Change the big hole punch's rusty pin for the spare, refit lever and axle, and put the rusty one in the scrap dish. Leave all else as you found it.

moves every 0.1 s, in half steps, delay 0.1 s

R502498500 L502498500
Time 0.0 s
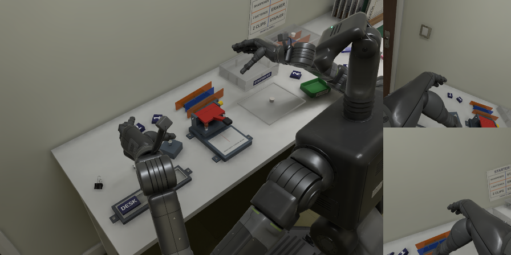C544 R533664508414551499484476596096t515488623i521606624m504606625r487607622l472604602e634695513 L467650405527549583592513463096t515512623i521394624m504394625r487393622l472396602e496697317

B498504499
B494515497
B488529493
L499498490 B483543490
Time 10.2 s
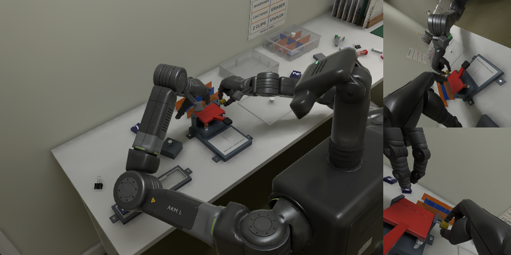C544 R520697491470593519444466576004t515533625i516560625m507544565r490540558l479540553e623686477 L492676456480595523424500434096t515512623i524395624m506394625r490460566l478461560e460671371

R561498546 L558532555482512486500
R554498543m500501499r499502499l500501499 L562540558482512484500
R545498536 L558544553482512486500
R536496527 L542546539487508490500
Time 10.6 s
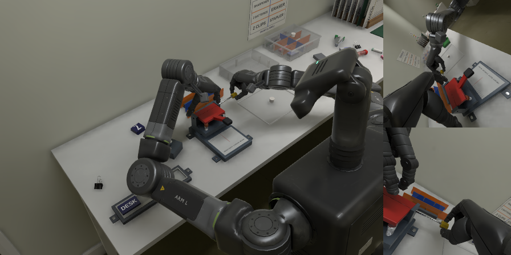C544 R531697500470593519444466576004t515533625i516560626m507544563r490541556l478541551e636683476 L502682465489598514420500440096t515512623i524395624m506394625r490460566l478461560e468671382

R529496520 L521546523
R522496513 L505544509
L498544502
L498534500
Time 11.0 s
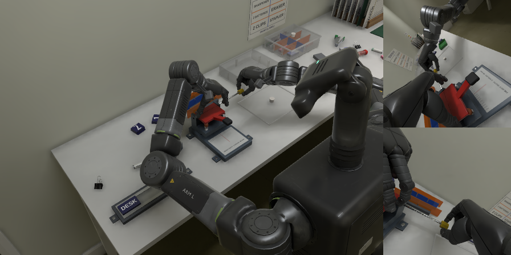C544 R537697505469593519444466576005t515533625i516560626m507545563r490542556l478541551e642681474 L508691471494600508418500443096t515512623i524395624m506394625r490460566l478461560e473674387

hold
L500504498
L500498498
Lt500495501i500508501m500505500
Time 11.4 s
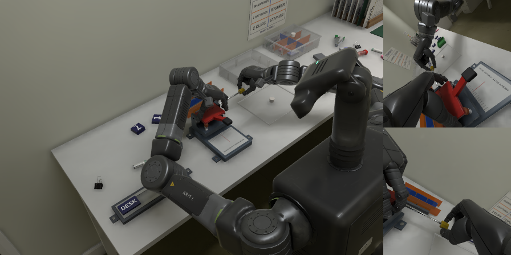C544 R538697505470593519444466576005t515533625i516560626m507545563r490542556l478541551e643681474 L507696471494599508418500443096t515512623i524395624m506394625r490460566l478461560e474677386

hold
Lt500496501i500507500m500505500
Lm500505500
Li499500500m500505500
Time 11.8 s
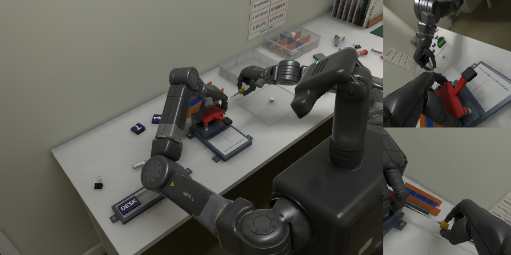C544 R538697505470593519444466576005t515533625i516560626m507545563r490542556l478541551e643681474 L507696471494599508418500443093t515509624i524402625m506399625r490460566l478461560e474677386

Li500499501m500505500
Lm500505500
Lt500497501i500502500m500501500
Lt500479503i499511501m500508500r500500498l501500499
Lt501461502i499520501m500517499r500500497l501500497
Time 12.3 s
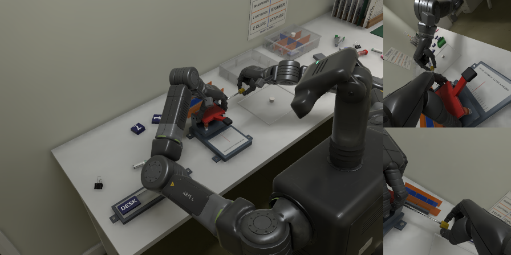C544 R538697505470593519444466576005t515533625i516560626m507545563r490542556l478541551e643681474 L507696471494599508418500443091t515509624i524402626m506404625r490460566l478461560e474677386

Lt502448498i499525501m500524498r500500497
Li499526500m500524497r500500497l501500497
Lt502450497m500525497r500500497
Lr500500497l501499498
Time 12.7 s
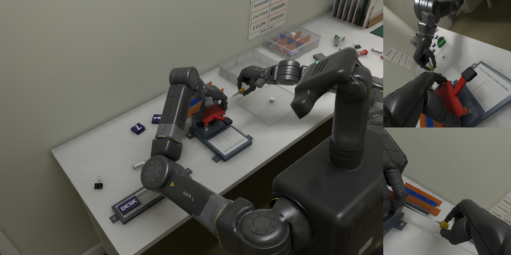C544 R538697505470593519444466576005t515533625i516560626m507545563r490542556l478541551e643681474 L507696471494599508418500442086t515505625i524404625m506404625r490460562l479461556e474677386

Lr500500497l500500498
hold
Rt502511497r500501500 Lr500499497l500500498
L500496498
L500482498
L499464496r500499499l500499499
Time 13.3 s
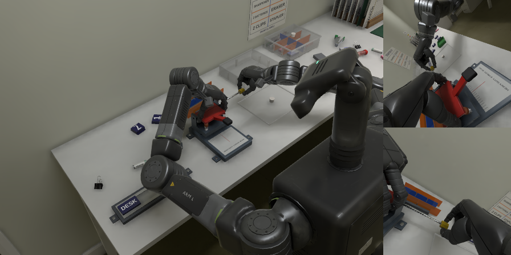C544 R538697505470593519444466576005t515533625i516560626m507545563r490543556l478541551e643681474 L507696471494599508418500443086t516505625i524404625m506404625r490459557l479460553e474677386

L497438494
L487422490e493452505
L455430482502496502500r499499499l500499499
R497498494 L420448475505492505500
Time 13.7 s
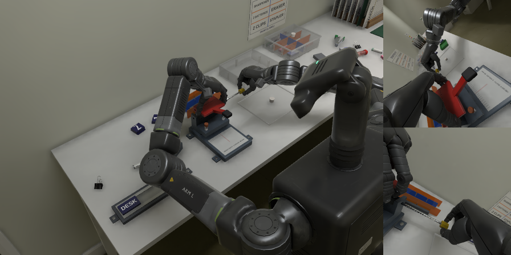C544 R538697505470593519444466576005t515533625i516560626m507545563r490543556l478541551e643681474 L506685471494599509418500443086t515505625i524403625m506404625r490459557l478459552e473672388

R482498484 L393472468507490505500
R466498470 L382484465509490507500
R454502462497500504500e459512508 L378492464509488507500
R454504460491500509500 L378492466509488507500
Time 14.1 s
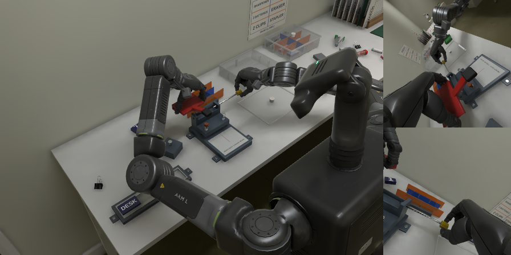C544 R534697502469593519444466576005t515533625i516560626m507545563r490543556l478541551e640682475 L486680466490599513422500438086t515505625i524403625m506404625r490458556l478459551e466668381

R458508461490500513500 L378492466507488507500
R463506467490500513500 L378492466507488509500
R475504477493500509500 L378494464507488509500
R488500489 L378492464509488509500
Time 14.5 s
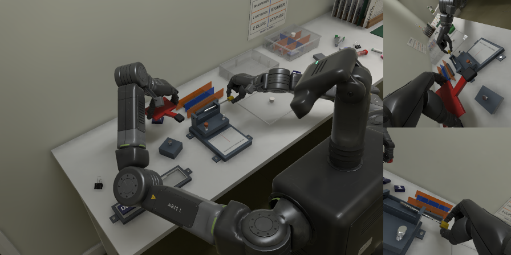C544 R526698496462592513447467578005t515533625i516560626m507545563r490543556l478541551e634685475 L463680460484597516427499432086t516505625i524403625m506404625r490458556l478459551e460668372

L380492466509490507500e481484464
L387492467507490507500
L401490471507490507500
L422492476505492505500
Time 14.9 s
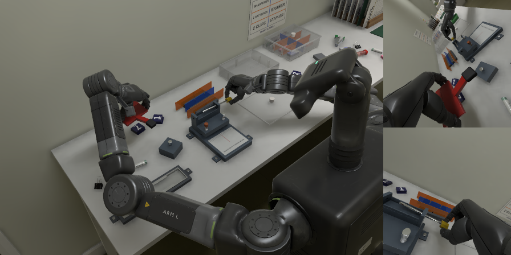C544 R525698495462592512447467578005t515533625i516560626m507545563r490543556l478541551e633686475 L441679454478595520432500427086t516505625i524404625m506404625r490458556l478459551e456665365

L456494486
L483496494502498502500t501452497i498526500r500499500
hold
hold
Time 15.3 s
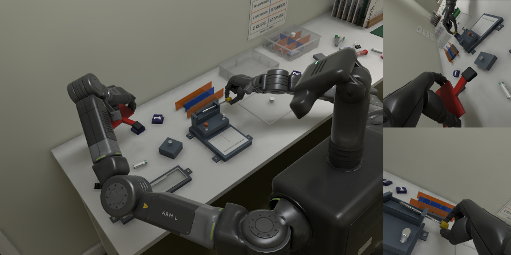C544 R525699495462592512447467578005t515533625i516560626m507545563r490543556l478541551e633686475 L432679452476595522434500425086t515505625i524404625m506404625r490458556l478459551e455664363

hold
hold
hold
L504494497
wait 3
Rt502508498i501493498
Rt500503499i500498499
Rt500499500i500501500
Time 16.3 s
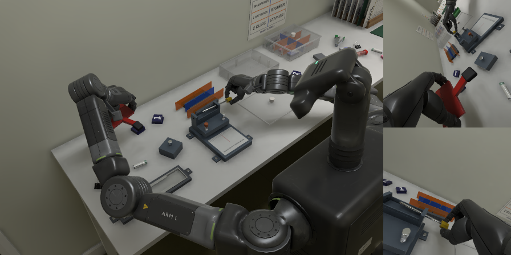C544 R525699495462592512447467578005t515533625i516560626m507545563r490543556l478541551e633686475 L432678452476595522434500425086t515505625i524404625m506404625r490457556l478459551e455664363

Rt500499500i500501500
Rt500498500i500502500
Rt500498500i499502500
Rt500495500i499505500m500500502r500499501l500499501
Rt501495500i500505500r500500503l501498503 Lt503452497
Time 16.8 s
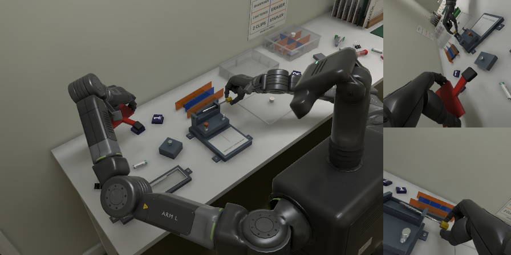C544 R525699495462592512447467578009t515530625i515563626m507545563r490543556l478541551e633686475 L432678452476595522434500425086t515505625i524404625m506404625r490457556l478459551e455664363

Rt500496500m500499507r500499504l501498505
Rt500499500m499499504r500497504
Rm500498505r500498505
Rm500499504r500499505l500501503
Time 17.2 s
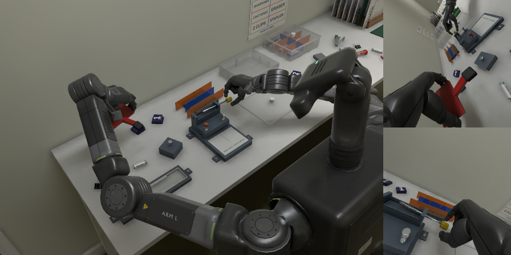C544 R525699495462592512447467578015t515526625i515568626m507544568r490541560l479539555e633686475 L432678452476595522434500425086t516505625i524404625m506404625r490457556l478459551e455664363

R504492497
R513470494l500500502
R520444487500498500500m499501502r500500501l500500501
R513436474505486493500r500500501l500500501
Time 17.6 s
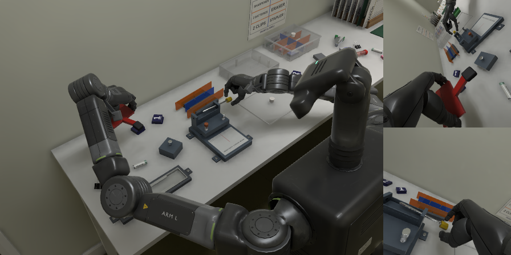C544 R525697495462592512447467578014t515526625i515568626m507543572r490540565l478540558e633685475 L432678452476595522434500425086t516505625i524404625m506404625r490457556l478459551e455664363

R492448459512474484500
R468470446519462475500
R453486438520454471500m500500501l501499501
R447494435522450469500 Lt501453497i498527500
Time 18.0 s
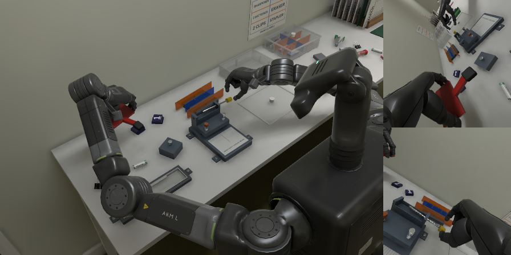C544 R525688488467594513434467568015t515526625i515568626m506543573r490540566l478540559e630680478 L433678452476595522434500425086t516505625i524404625m506404625r490457556l478459551e455664363

R445496433522450469500e425470512
R444496431524450469500
R446496433522450469500
R446496433522450469500
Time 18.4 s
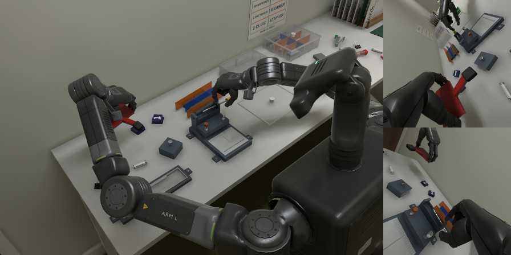C544 R515688477482597519411476538015t515526625i515568626m506543574r490540566l479539560e616675480 L432678452476595522434500425086t516505625i524404625m506405625r490457556l478459551e455664363

R447498435522450469500
R454504440522452471500
R461512449519458473500
R475526465512474482500
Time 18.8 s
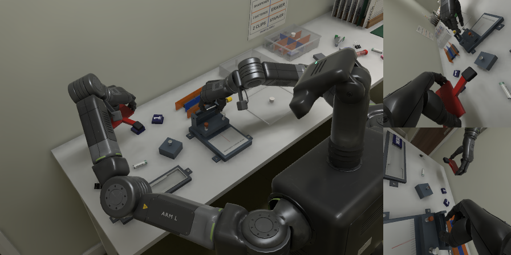C544 R505688465494595529400493505015t515526625i515568626m506543574r490540566l479539560e600669479 L432678452476595522434500425086t516505625i524404625m506405625r490457556l478459551e455664363

R487536482505488493500 L504496499
R499544492
R502540498t500505500i500496500
R504528499t500507500i500494500
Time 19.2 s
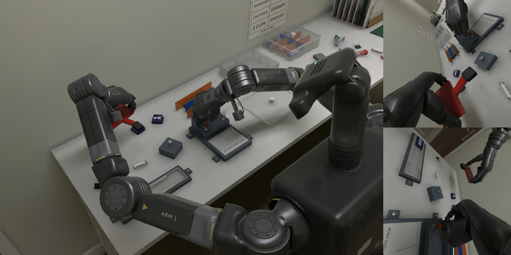C544 R502694460498594534400501493015t515526625i515568626m506543574r490540566l479539560e595670478 L432679452476595522434500425086t516505625i524404625m506405625r490457556l478459551e455664363

Ri500494500
Rt500506500i500494500
R502498500t500506500i500494500
Rt500502500i501494500
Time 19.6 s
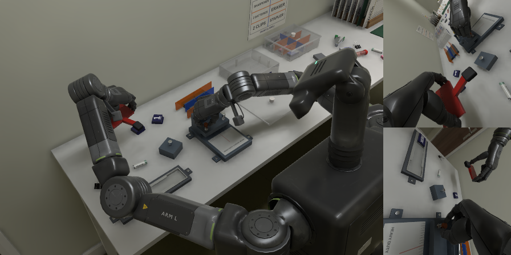C544 R502698460498594534400500493005t515533625i516562626m506543574r490540566l479539560e596673478 L432679452476595522434500425086t516505625i524404625m506405625r490457556l478459551e455664363

Rt500503499i500497499
Rt501508497i501494497m500500499r500500499l500500499
Rt501511497i501492497m500500497r500500497l500500497
Rl501500497
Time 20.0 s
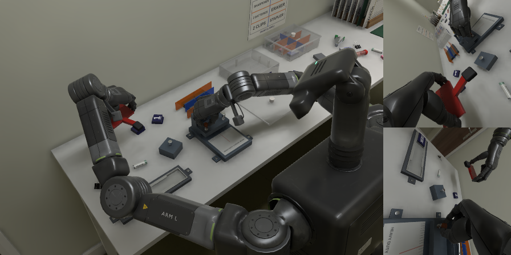C544 R502698460498594534400500493002t515533625i516559626m506543574r490540566l479539560e596673478 L432679452476595522434500425086t516505625i524404625m506405625r490457556l478459551e455664363

Rm500500497r500500497 Lt500453498
Rt501509497m500500497r500500497l501501497
Rm500500497
Rm500500497r500500497l500500498
